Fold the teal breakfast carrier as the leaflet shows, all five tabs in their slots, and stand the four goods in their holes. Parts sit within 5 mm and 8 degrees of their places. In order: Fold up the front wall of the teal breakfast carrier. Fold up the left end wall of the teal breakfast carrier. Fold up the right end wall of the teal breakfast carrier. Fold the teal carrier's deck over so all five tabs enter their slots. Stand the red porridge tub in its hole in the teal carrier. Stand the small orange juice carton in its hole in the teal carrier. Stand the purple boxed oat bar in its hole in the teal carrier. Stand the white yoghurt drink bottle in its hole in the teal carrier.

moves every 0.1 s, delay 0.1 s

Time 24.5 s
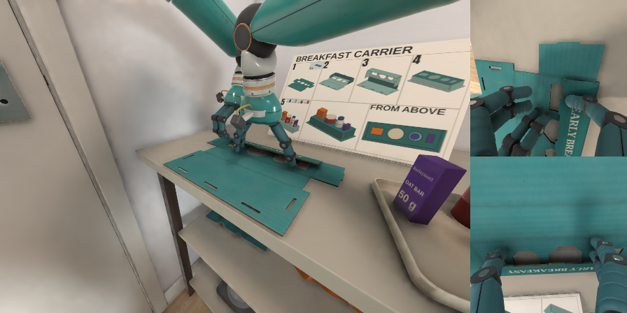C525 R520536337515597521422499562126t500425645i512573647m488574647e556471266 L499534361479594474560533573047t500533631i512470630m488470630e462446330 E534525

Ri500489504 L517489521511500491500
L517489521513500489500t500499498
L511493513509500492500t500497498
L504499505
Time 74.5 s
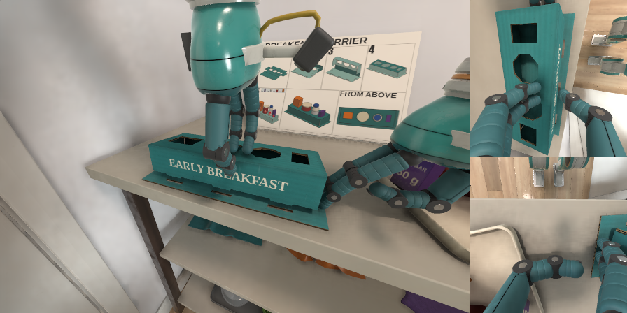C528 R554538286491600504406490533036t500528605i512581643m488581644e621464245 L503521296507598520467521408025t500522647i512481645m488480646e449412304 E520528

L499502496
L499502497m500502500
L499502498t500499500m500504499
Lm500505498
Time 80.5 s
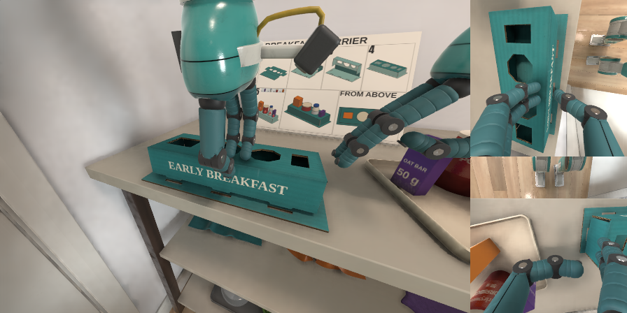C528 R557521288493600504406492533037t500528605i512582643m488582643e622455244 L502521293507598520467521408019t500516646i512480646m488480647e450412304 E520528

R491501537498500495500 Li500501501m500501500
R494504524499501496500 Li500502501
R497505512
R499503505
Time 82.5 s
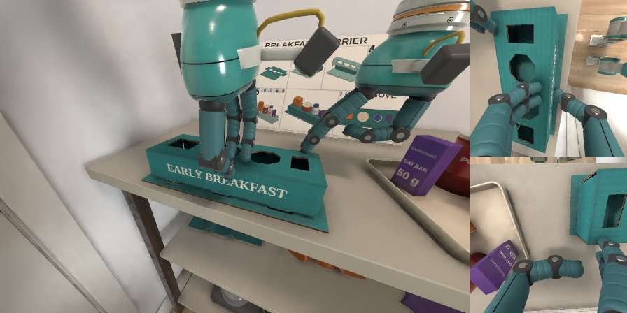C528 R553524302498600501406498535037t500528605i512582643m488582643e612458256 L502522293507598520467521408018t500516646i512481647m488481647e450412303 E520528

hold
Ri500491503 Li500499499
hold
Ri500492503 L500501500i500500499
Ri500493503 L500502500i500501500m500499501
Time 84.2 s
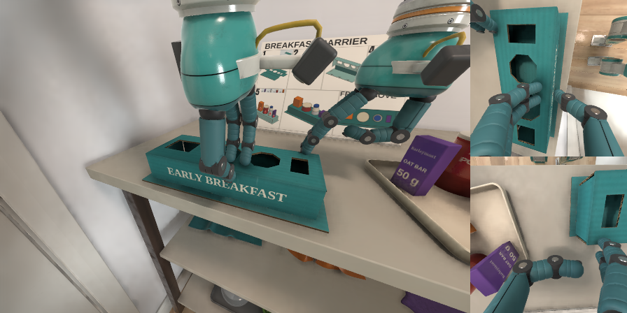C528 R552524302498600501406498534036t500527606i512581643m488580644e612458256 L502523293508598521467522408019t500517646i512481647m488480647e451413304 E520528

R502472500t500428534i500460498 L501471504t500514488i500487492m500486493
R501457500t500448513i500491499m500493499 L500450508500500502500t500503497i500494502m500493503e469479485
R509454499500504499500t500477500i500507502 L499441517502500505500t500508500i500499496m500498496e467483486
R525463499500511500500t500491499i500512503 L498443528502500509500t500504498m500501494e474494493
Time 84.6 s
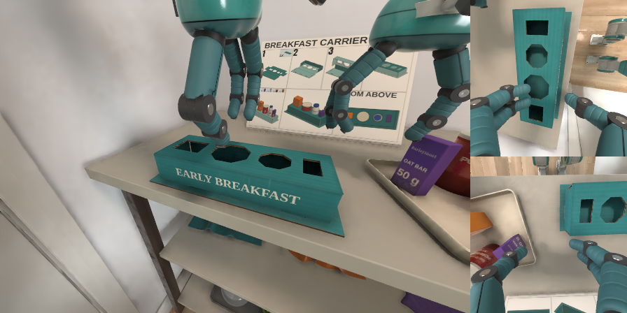C528 R553510302500600500406500535075t500454646i512540644m488553647e612452255 L502507295505598521467521408050t500532637i512465639m488465639e443407300 E520528

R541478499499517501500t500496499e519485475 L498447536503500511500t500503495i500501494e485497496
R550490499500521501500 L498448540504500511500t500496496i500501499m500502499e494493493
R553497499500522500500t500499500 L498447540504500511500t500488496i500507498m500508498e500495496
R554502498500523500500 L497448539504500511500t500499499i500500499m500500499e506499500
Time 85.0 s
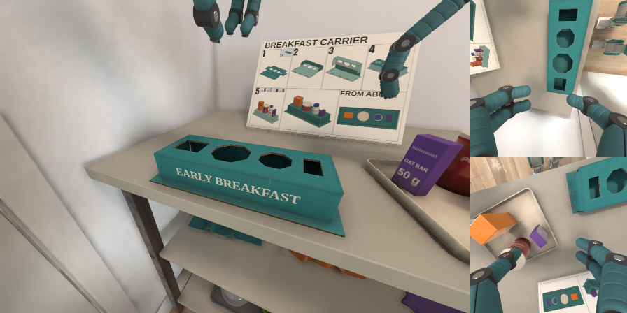C528 R571501301499600501419499559085t500448645i512550646m488551647e619445245 L501483311491596525463521409048t500533633i512468632m488468632e435404297 E520528

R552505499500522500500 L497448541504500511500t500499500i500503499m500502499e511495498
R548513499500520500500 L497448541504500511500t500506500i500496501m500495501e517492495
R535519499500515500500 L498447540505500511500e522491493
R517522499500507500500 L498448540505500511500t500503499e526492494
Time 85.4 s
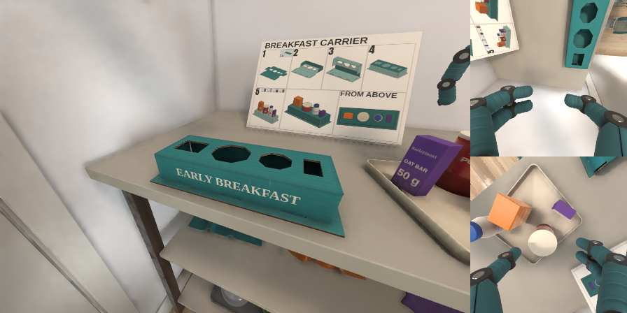C528 R593505300499600501441499581086t500448645i512550646m488551647e626446234 L499460329477593530460519410046t500532632i512469632m488469632e439402296 E520528

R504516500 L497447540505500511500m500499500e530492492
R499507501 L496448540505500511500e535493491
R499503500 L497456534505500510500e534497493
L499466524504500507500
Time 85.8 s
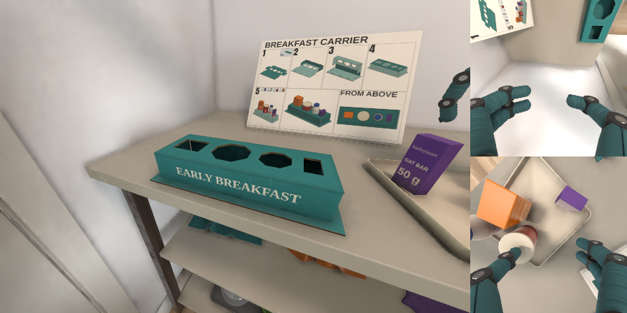C528 R595510300499600501444499583086t500448645i512550646m488551647e628448232 L497438346463586535457517411049t500534631i512468632m488467632e451399293 E520528

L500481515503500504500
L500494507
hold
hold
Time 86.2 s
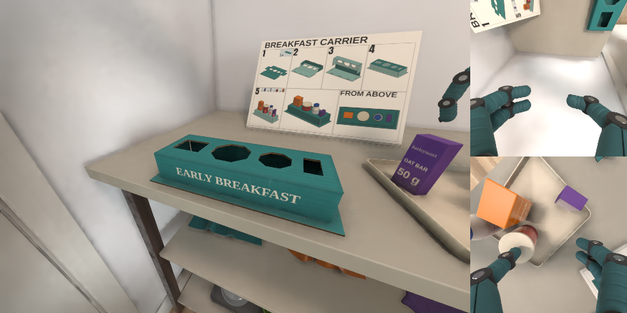C528 R595510300499600501444498583086t500448645i512550646m488551647e628448232 L496431351459583537456518412049t500534631i512468632m488467632e459399291 E520528

hold
L500500501
R501500499
R506498491500496500500
R513496483500491500500
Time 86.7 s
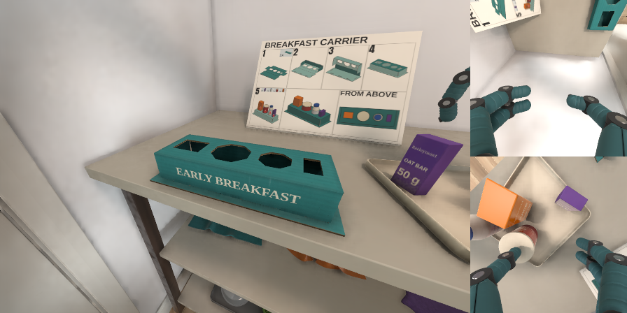C528 R595510300499600501444498583086t500448645i512550646m488551647e628448232 L496431352459583537456518412049t500534631i512468632m488467632e459399291 E520528

R516498479500489500500
R516502479500489500500
R512503484500491500500
R508502490500494500500 L500500500
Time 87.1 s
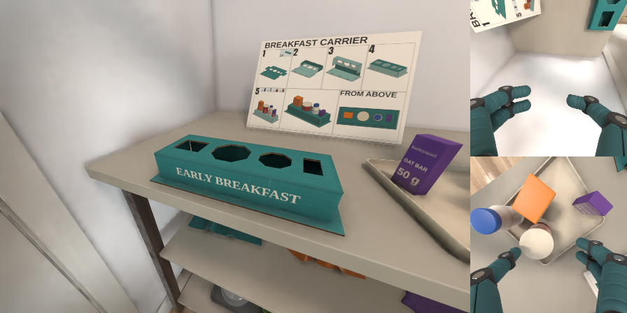C528 R601510292499600501432498573086t500448645i512550646m488551647e631447223 L496431352459583537456518412049t500534631i512468632m488467632e459399291 E520528

R504501495
hold
hold
hold
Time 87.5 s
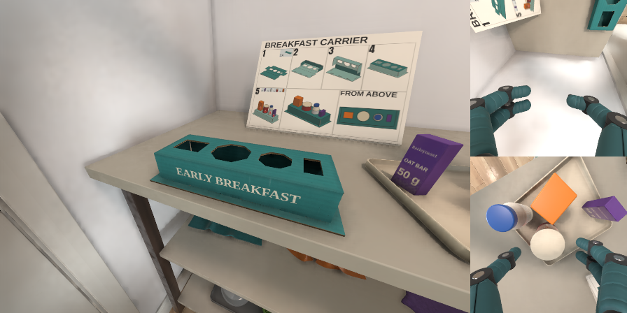C528 R604510289499600501428498570086t500448645i512550646m488551647e632447219 L496431352459583537456518412049t500534631i512468632m488467632e459399291 E520528

Rt500499500i500502500m500501500
Rt500493501i500507501m500507501
Rt500487502i500515502m500513502
Rt500481500i500518500m500515501
Ri500514500m500516499
Rt500493499i500509498
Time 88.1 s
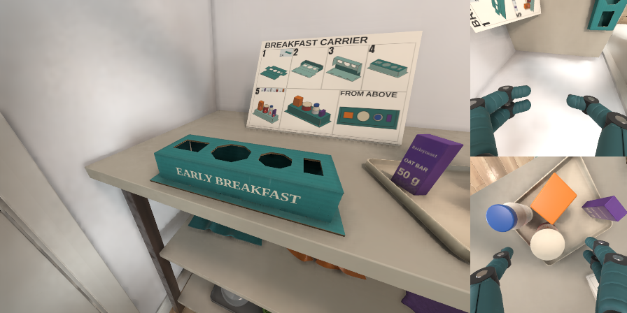C528 R604510289499600501428498570113t500434647i512565648m488564648e632447219 L496431352459583537456518412049t500534631i512468632m488467632e459399291 E520528

Rt500496499i500504499
hold
hold
R500502500t500511500i500491500m500491500
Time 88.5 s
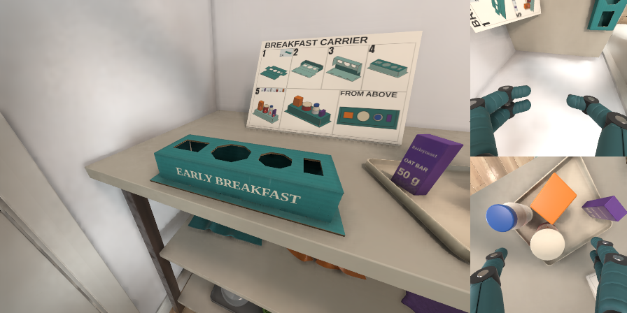C528 R604510289499600501428498570126t500425645i512573647m488574647e632447219 L496431352459583537456518412049t500534631i512468632m488467632e459399291 E520528

R500504500t500513500i500488500m500488500
R500505501t500511500i500489500m500489500
R500506501t500508499i500489499m500490499
R500506500t500506500i500489500m500489500
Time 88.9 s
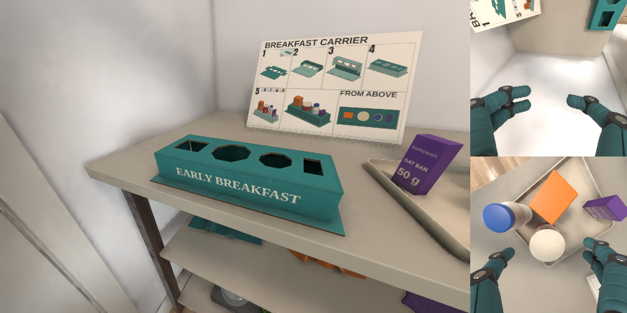C528 R604512290499600501428498570106t500438646i512561647m488562647e632447219 L496431352459583537456518412049t500534631i512468632m488467632e459399291 E520528

R500506499t500506500i500495500m500491500
R500506500t500506500i500496500m500495500
R500506500t500500501i500495500m500497500
R500505500t500497500i500499500m500499500
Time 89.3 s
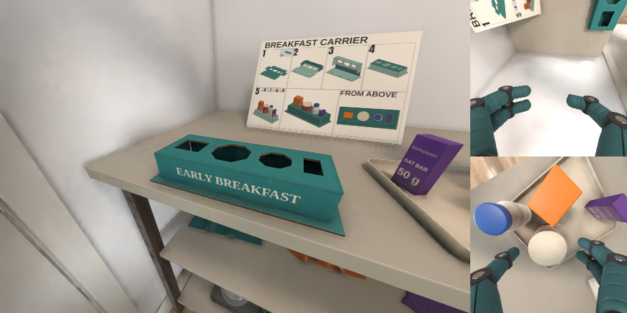C528 R604515290499600501428498570089t500446646i512552647m488552647e632448220 L496431352459583537456518412049t500534631i512468632m488467632e459399291 E520528

R500505500t500502500i500499500
R500506500t500509500i500493500m500493500
R500506500t500502500i500501500m500500499
R500506500t500501500i500502500m500501500
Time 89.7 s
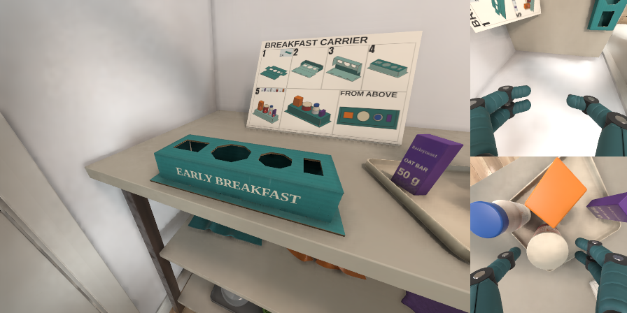C528 R604517290499600501428498570082t500449646i512548647m488548647e633449220 L496431352459583537456518412049t500534631i512468632m488467632e459399291 E520528

R500506500
R500506500
R500506500
R500505500
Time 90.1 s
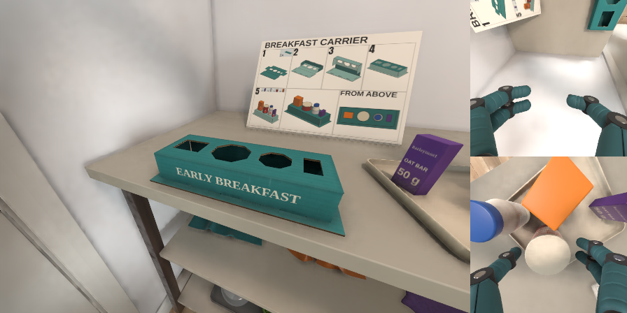C528 R604520290499600501428498570086t500448646i512551647m488551647e633450220 L496431352459583537456518412049t500534631i512468632m488467632e459399291 E520528

R500503500
hold
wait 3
Rt500505500i500495500m500495500
Rt500512500i500488500m500488500
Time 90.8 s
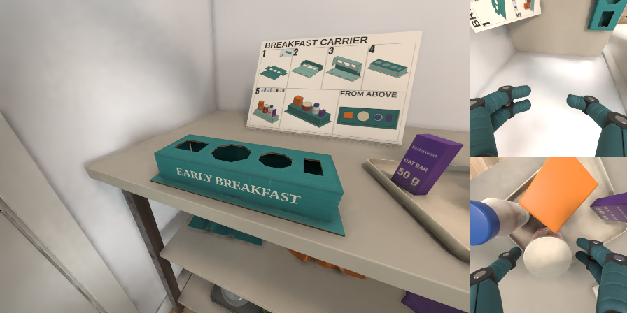C528 R604521290499600501428498570085t500448646i512551647m488551647e633451220 L496431352459583537456518412049t500534631i512468632m488467632e459399291 E520528

Ri500488500
Rt500508499i500488500m500488500
Ri500489500m500489500
Rt500505500i500495500m500495500
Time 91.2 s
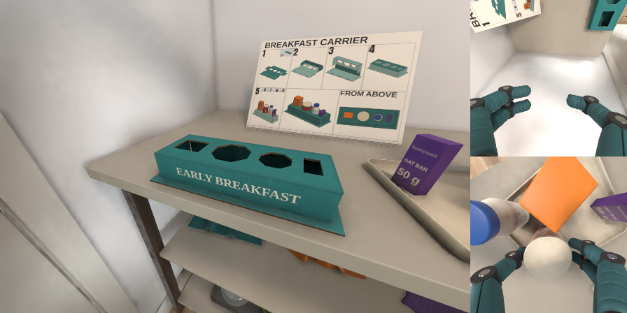C528 R604521290499600501428498570060t500460646i512537647m488537647e633451220 L496431352459583537456518412049t500534631i512468632m488467632e459399291 E520528

Rt500504500i500495500m500495500
Rt500501500i500499500m500499500
Rt500511498i500490498m500490498
Rt500524494i500481495m500482495
R500494500t500531490i500475493m500477493
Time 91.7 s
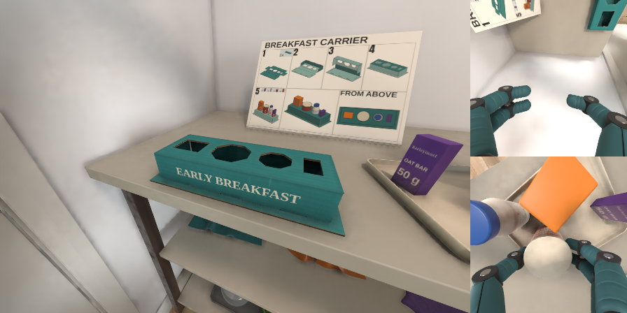C528 R604521290499600501428498570052t500463645i512533646m488531646e633451220 L496431352459583537456518412049t500534631i512468632m488467632e459399291 E520528

R500469500t500529491i500477494m500479494
R500444500t500529491i500476493m500478494e497477497
R499433501t500528492i500477494m500479495
R493437501t500526492m500480495
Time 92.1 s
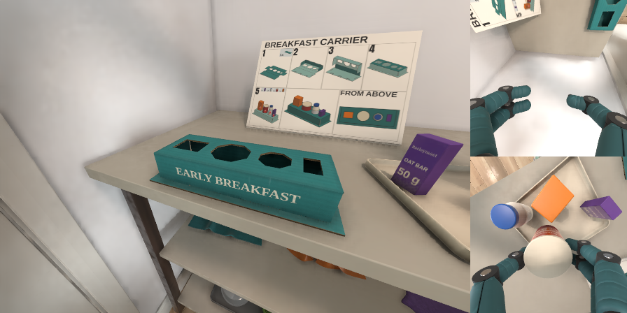C528 R604504290499600501428498570050t500464645i512532646m488531646e632446219 L496430352459583537456518412049t500534631i512468632m488467632e459399291 E520528

R474453505499503500500t500526493i500478495
R453472508499506500500t500525493m500481495
R440490510499512500500i500479495e484491536
R435501511499518500500t500524494
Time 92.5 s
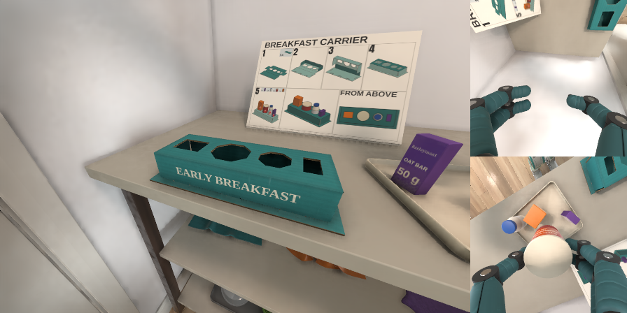C528 R589486292499600501433498574050t500464645i512532646m488531646e629439225 L496430352459583537456518412049t500534631i512468632m488467632e459399291 E520528

R434506511500524501500m500482496
R435509510500528501500
R436510510499529501500e467494542
R435510511499528501500
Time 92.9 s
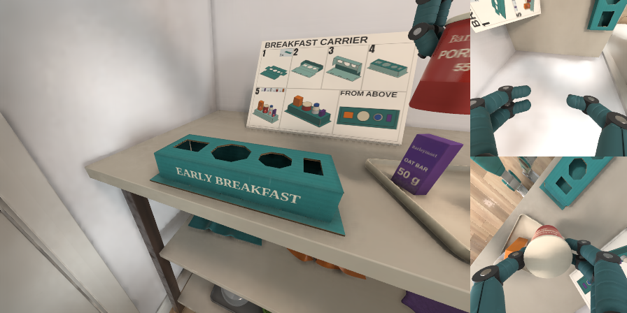C528 R561490297500600501464499593050t500464645i512532646m488531646e618437244 L496431352459583537456518412049t500534631i512468632m488467632e459399291 E520528

R435509511500525500500
R435510511500523500500
R435510511500522501500
R435510511500522501500e446498530
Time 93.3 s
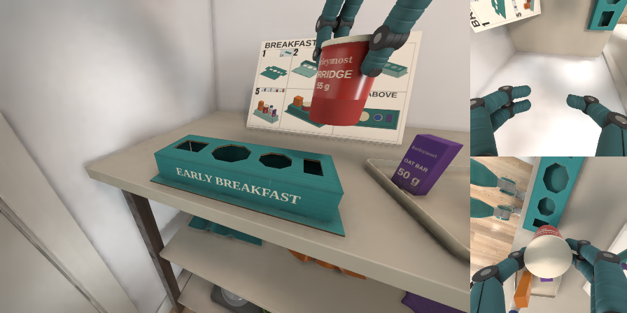C528 R532494302500600501501499600050t500464645i512532646m488531646e600436262 L496431352459583537456518412049t500534631i512468632m488467632e459399291 E520528

R435510511501522500500e443497525
R440510510501520500500e445501520
R459513507500514501500e462506513
R478513504501508501500
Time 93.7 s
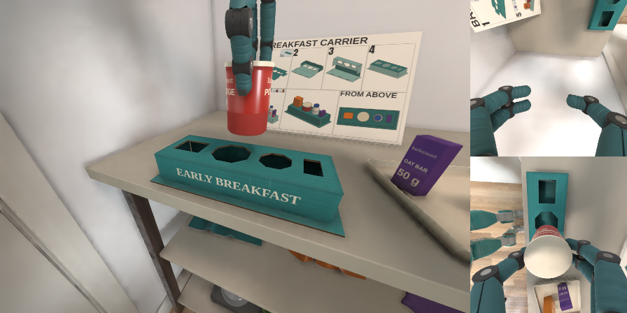C528 R506499306501600501531499595050t500464645i512532646m488531646e575436273 L496431351459583537456518412049t500534631i512468632m488467632e459399291 E520528

R492509502
hold
hold
hold
hold
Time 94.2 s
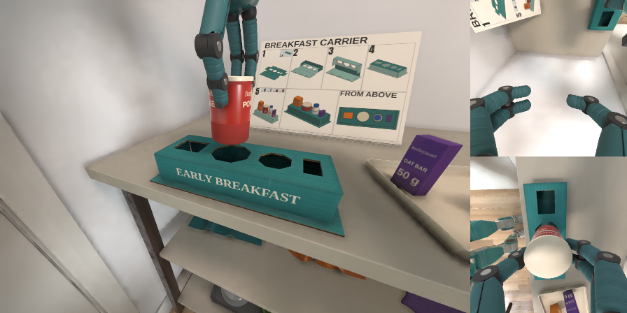C528 R502502307501600502535498594050t500464645i512532646m488531646e570438275 L496431351459583537456518412049t500534631i512468632m488467632e459399291 E520528

R501505501
R501510501
R500513500
R500513500
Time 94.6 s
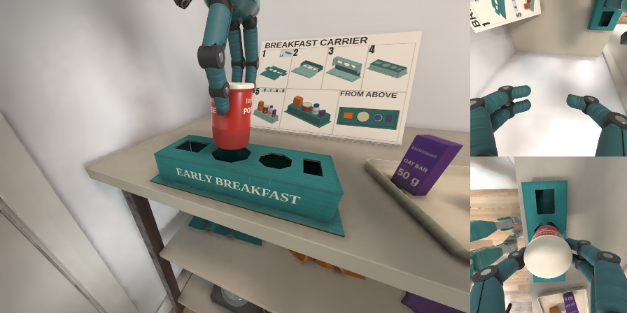C528 R502504307500600502535498594050t500464645i512532646m488531646e570439275 L496431352459583537456518412049t500534631i512468632m488467632e459399291 E520528

R500511500
R500507500
R500506500
R500506499
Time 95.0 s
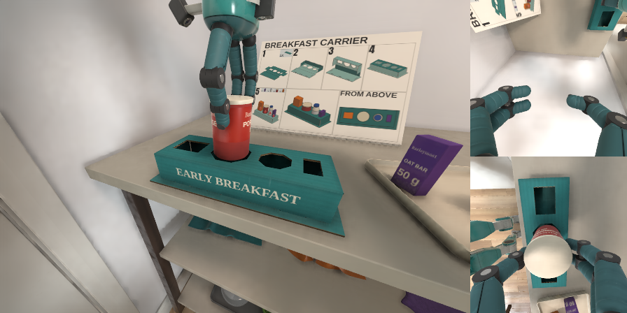C528 R502509307501600502535498594050t500464645i512532646m488531646e570442276 L496431352459583537456518412049t500534631i512468632m488467632e459399291 E520528

R500504499
hold
hold
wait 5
R500510500
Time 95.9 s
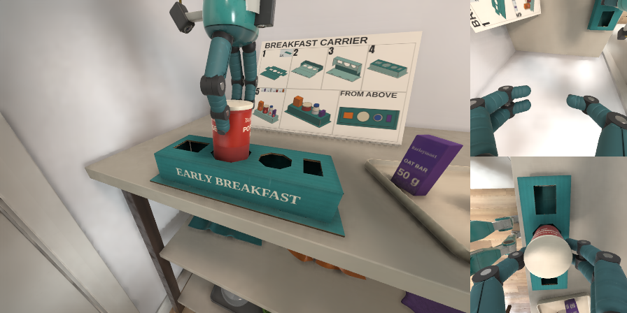C528 R502511307500600502535498594050t500464645i512532646m488531646e570443276 L496431352459583537456518412049t500534631i512468632m488467632e459399291 E520528

R500520500
R500522499
R500518500
R500513500
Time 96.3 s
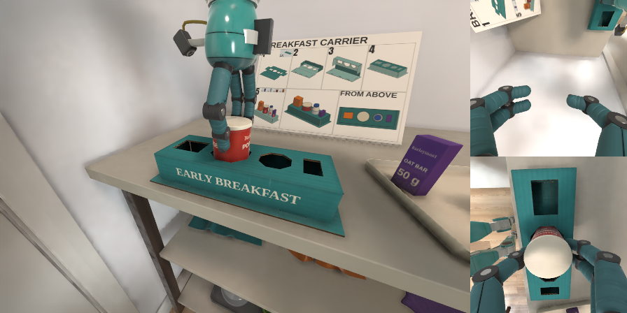C528 R502518307501600502535498594050t500464645i512532646m488531646e570447277 L496431352459583537456518412049t500534631i512468632m488467632e459399291 E520528

R500508500e498502501
R500504500e499499500
hold
hold
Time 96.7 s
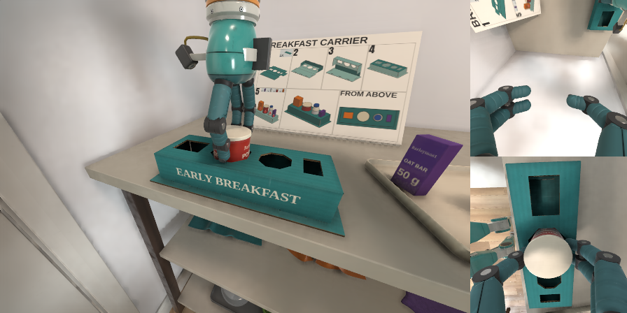C528 R502521307501600502535498594050t500464645i512532646m488531646e570448277 L496431351459583537456518412049t500534631i512468632m488467632e459399291 E520528

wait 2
R500501500t500517496i500485497m500487497
Rt500506499i500495499m500495499
Rt500499500i500501500m500501500
Rt500498500i500502500m500502500
Rt500498500i500503500m500503500
Rt500497500i500504500m500504500
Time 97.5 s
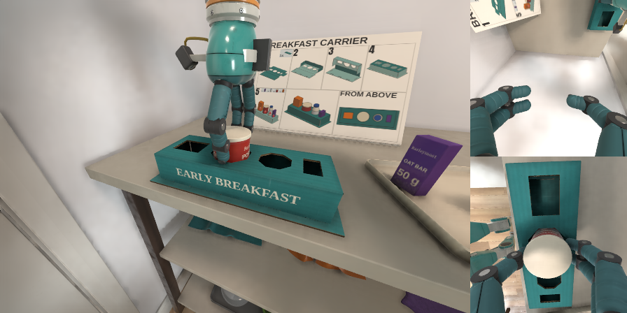C528 R502521307501600502535498594055t500461645i512534646m488532646e570448277 L496431352459583537456518412049t500534631i512468632m488467632e459399291 E520528

Rt500489500i500512500m500514500
Rt500491500m500512500
Rt500495500
Ri500503500
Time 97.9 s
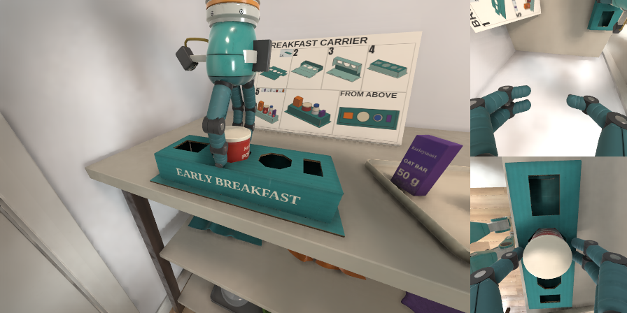C528 R502522307501600502535498594075t500452645i512544647m488544646e570448277 L496431351459583537456518412049t500534631i512468632m488467632e459399291 E520528

R500495500
R501471500
R506448498
R525452492500497500500
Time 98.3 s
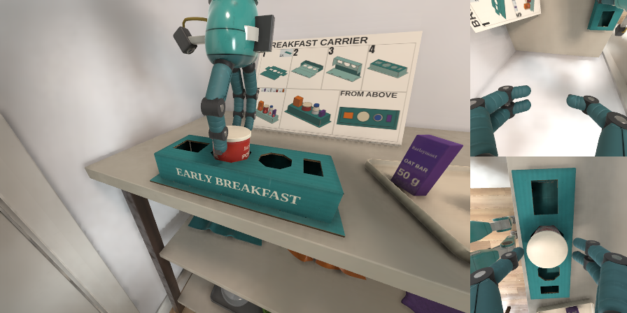C528 R502513307500600502535498594076t500452645i512546647m488545646e570446277 L496431352459583537456518412049t500534631i512468632m488467632e459399291 E520528

R545470485499493500500e545481482
R559486480499491500500e556489476
R564496479500491500500e558496471 L501500500500500501500
R565500478500491500500
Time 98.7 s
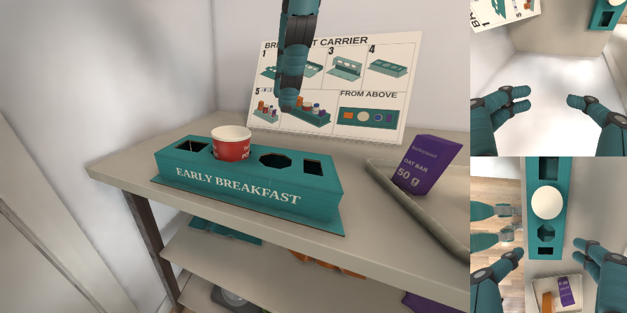C528 R523501300500600502525498597076t500452645i512546647m488546646e587437269 L496431352459583537456518412049t500534631i512468632m488467632e459399291 E520528

R565501478499491500500
R564500479499491499500
R564501479500491499500e545501451
R564501479500491500500e541501446
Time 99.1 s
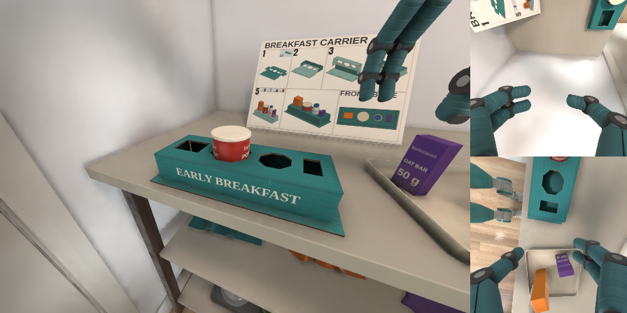C528 R551501291500600502511498599076t500452645i512546647m488546646e612438252 L496431352458583537456518412049t500534631i512468632m488467632e459399291 E520528

R564500479500491500500e535503444
R565501479499491499500e529503443
R561500481500491499500e521501446
R544507486500493499500e513502461
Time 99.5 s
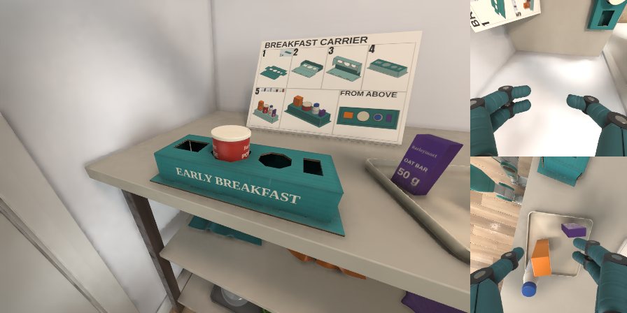C528 R580502281499600502498498600076t500452645i512546647m488546646e628439227 L496431351458583538456518412049t500534631i512468632m488467632e459399291 E520528

R525511492
R510508497
hold
R500500500500499500500
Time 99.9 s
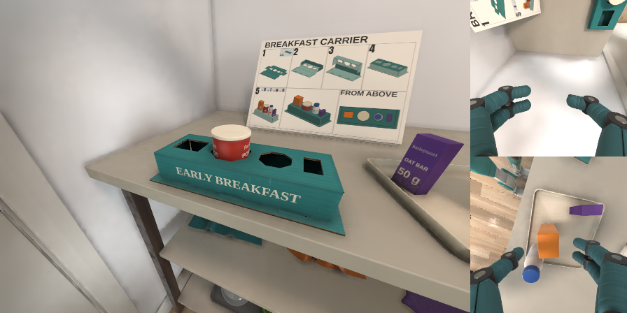C528 R589505278500600502493498600076t500452645i512546647m488546646e632440215 L496430352458583537456518412049t500534631i512468632m488467632e459399291 E520528

hold
hold
Rt500505500i500496500m500495500
R500502501i500497500m500496500
R501505501t500515499i500489499m500489499
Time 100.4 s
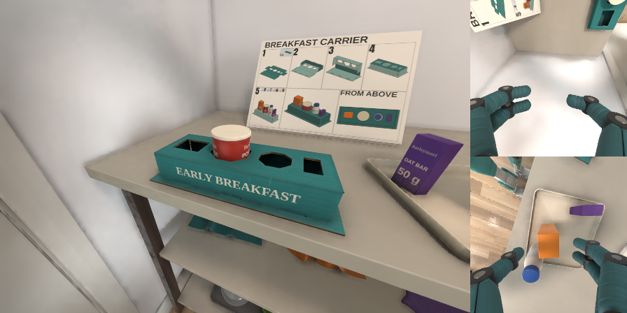C528 R589504278500600502492498600075t500453645i512545647m488545646e632440215 L496430352458583537456518412049t500534631i512468632m488467632e459399291 E520528

R501506501t500503500i500497500m500497500
R501505501t500512499i500490500m500491500
R501506501t500495501i500502501m500503501
R500506500i500503500
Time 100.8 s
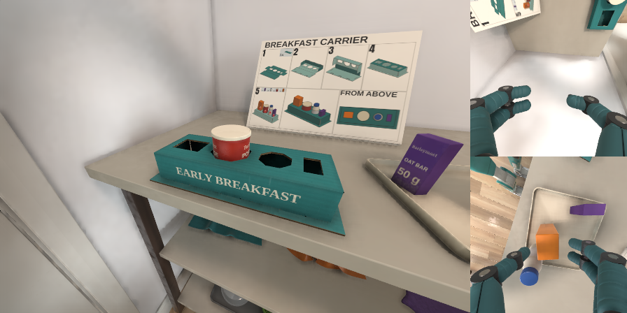C528 R590507279500600502492498600057t500463645i512538646m488537646e632441216 L496431352458583537456518412049t500534631i512468632m488467632e459399291 E520528

R500506500
R500505500
R500505500
R500506500
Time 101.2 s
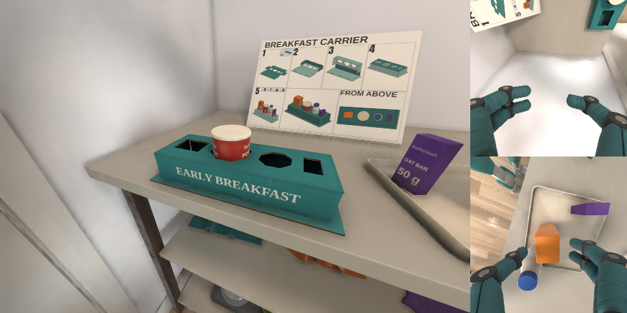C528 R590509279500600502492498600065t500458646i512541646m488540647e632442216 L496431352458583537456518412049t500534631i512468632m488467632e459399291 E520528

R500506500
R500506500
R500506500
R499506500
